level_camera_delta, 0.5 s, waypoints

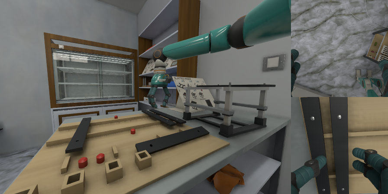R 70 87 507, 0 100 0, -89 0 -46, 42, tips 0 -30 145, 12 29 147, -12 29 147. L -614 -170 -143, -19 97 18, 70 0 71, 126, tips 0 75 145, 12 -74 147, -12 -74 147. Base. Head -46 6. Camera 185, 0 10 100, 100 0 0

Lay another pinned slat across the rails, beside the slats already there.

R494516506500500501501t500500500i500500500m500499500 L500500500 B500500500 E500501
